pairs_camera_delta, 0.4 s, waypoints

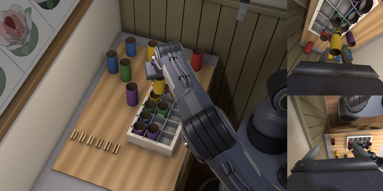R 309 -279 1149, 1 58 82, -35 77 -54, 110. L 53 -63 1247, -7 21 97, -98 17 -11, 39. Base. Camera 1183, -1 -58 -82

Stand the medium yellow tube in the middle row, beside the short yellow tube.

R: position x=+0 y=+0 z=+0 rotation rx=+0.1 ry=+0.0 rz=+0.0 | L: position x=+32 y=+28 z=+26 rotation rx=-0.2 ry=+0.3 rz=-0.1 grip=-5 | base forward=+0 left=+0 turn_left=+0.0
